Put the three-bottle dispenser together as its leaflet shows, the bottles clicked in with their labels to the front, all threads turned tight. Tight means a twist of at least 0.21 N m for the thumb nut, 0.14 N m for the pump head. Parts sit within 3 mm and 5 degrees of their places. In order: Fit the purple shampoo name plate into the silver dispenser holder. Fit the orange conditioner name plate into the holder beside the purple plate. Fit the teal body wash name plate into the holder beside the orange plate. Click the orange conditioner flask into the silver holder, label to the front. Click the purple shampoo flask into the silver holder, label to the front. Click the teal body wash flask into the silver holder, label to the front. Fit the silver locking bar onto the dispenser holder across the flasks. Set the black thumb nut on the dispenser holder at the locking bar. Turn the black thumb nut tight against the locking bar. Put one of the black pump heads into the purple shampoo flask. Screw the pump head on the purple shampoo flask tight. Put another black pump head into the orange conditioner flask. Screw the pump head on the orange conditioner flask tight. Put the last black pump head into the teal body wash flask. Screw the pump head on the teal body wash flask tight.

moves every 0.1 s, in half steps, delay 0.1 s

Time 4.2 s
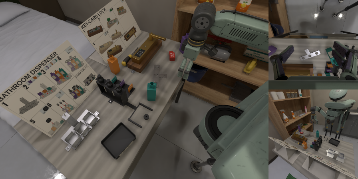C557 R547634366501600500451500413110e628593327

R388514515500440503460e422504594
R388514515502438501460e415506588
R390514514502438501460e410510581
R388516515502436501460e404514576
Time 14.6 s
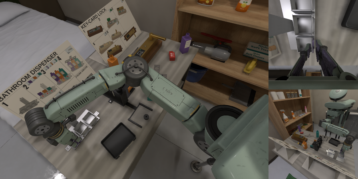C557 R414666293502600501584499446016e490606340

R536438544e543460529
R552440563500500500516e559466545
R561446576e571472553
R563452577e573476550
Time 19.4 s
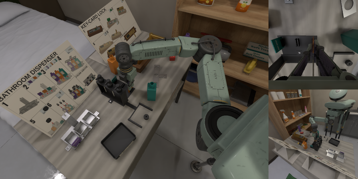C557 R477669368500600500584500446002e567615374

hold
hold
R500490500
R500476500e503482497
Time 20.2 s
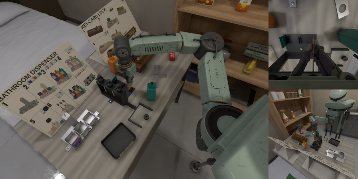C557 R477659368500600500584500446002e567610373

R494390495503500497500e480442483
R486394485503500497500e470438480
R472406468503500497500e457444479
R456424450504500498500e442450479
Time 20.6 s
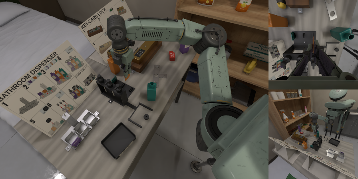C557 R476635367501600502584500446002e562598369

R441454431504500498500e430462480
R431482420503500497500e422472478
R428508418503500497500e419482478
R430522419503500500500e422492481
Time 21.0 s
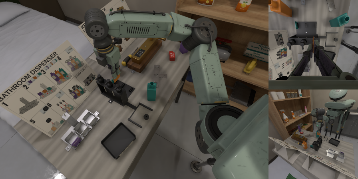C557 R464624353504600504584499446002e547589364

R428532418503500500500e420500479
R430540419503500500500e419504475
R433544422503500500500e421508472
R436544424503500500500e425510470
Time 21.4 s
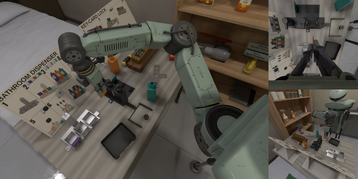C557 R448631335505600507584499446002e529588359

R434548423e419516465
R435552426503498500500e422520462
R436556427e422524459
R441558431503500500500e430526459
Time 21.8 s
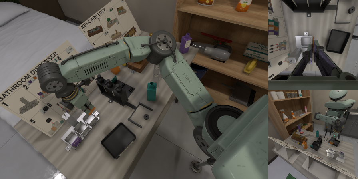C557 R434641318506599509584499446002e511591351

R452558443e440530465
R467554461e463526479
R481542479
R492528491
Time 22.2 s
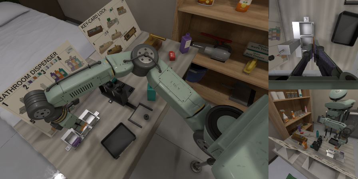C557 R423654306507599510584500446002e497597343

R497512497
hold
R500500500
hold
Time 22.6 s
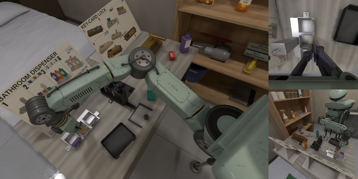C557 R422657304506599510584500446002e496599343

hold
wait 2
R502510501501500498500
R500518503
R497518503
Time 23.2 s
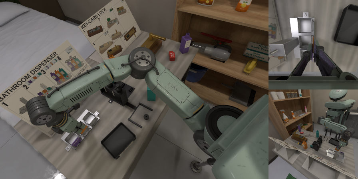C557 R422659305507599511584500446002e496599343

R496514502
R497510500
R498508499
R500506497
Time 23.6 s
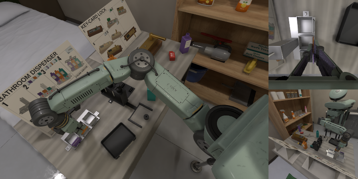C557 R421662305507599511584500446002e495601343

R500506497
R500506500497500503500
R502508504492500506500
R503510508488500508500
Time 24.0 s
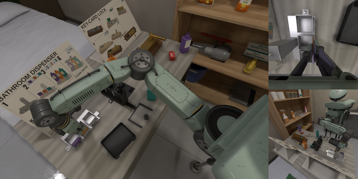C557 R421663305506599509584500446002e495602344

R503512505488500508500e525506526
R502514504490500505500
R503516503
R502514501497500500500
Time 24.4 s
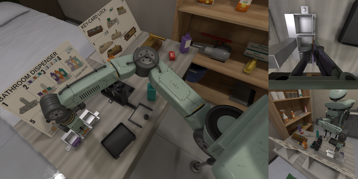C557 R422666306501600501584500446002e500604349

R500510500
R500506500
hold
hold
R500504500500500500510
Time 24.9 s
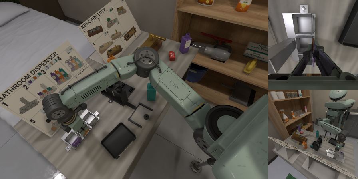C557 R422667306501600500584500446002e500606350

hold
hold
hold
hold
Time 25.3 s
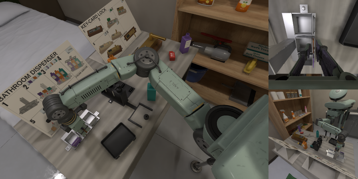C557 R422668306500600500584500446016e500606350

hold
hold
hold
R500488500
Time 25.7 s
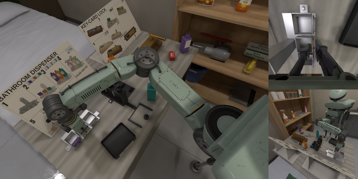C557 R422668306501600500584500446016e500606350

R499474502
R502454507
R507436519e514468499
R516426543e530460508
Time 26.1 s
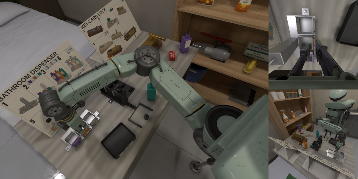C557 R422660307500600500584500446016e501604350

R525424566500500500516
R531434581
R532444588
R533452594e553482524
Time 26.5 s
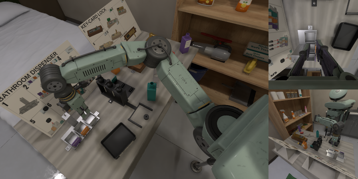C557 R428645322500600500584500446023e510597354

R536456596e553482521
R538460601e550488522
R536466599e547494519
R536470602e544496516
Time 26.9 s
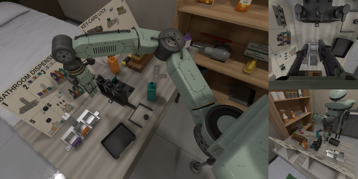C557 R436635344500600500584500446032e522594359

R538476601e540498515
R538488603e537504516
R539502605e535510517
R538528598e533522520
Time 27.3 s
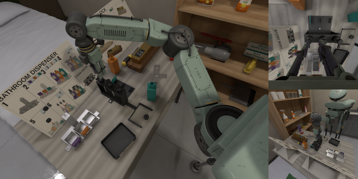C557 R445631367500600500584500446032e531594363

R532554585e530532523
R522582564e527540523
R513596540e523544522
R507590516e518542518
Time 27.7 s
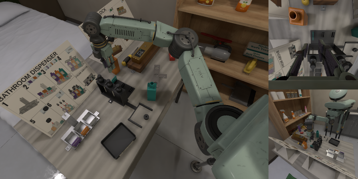C557 R451645383500600500584500446032e538600368

R503578505e512534513
R502556501
R500532500
R498514499
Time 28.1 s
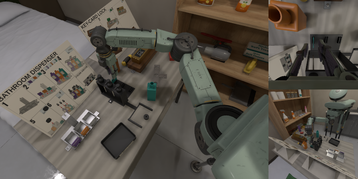C557 R452660385501600500584500446032e540608371

hold
hold
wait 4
R497496495
R493496489
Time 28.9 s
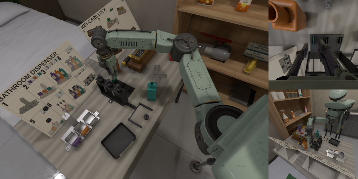C557 R452661385500600500584500446032e540609371

R492500488
R495504490
R497504495
hold
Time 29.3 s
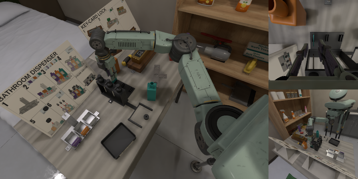C557 R450661383500600501584500446032e539609371

hold
hold
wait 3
R502508501499500502486
R504518501
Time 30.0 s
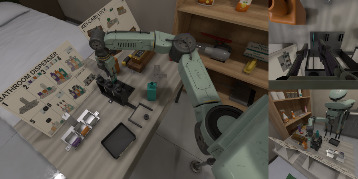C557 R450661382500600500584500446032e539609371

R504526501500498500500
R502528501
R502528501
R502522501e502504501
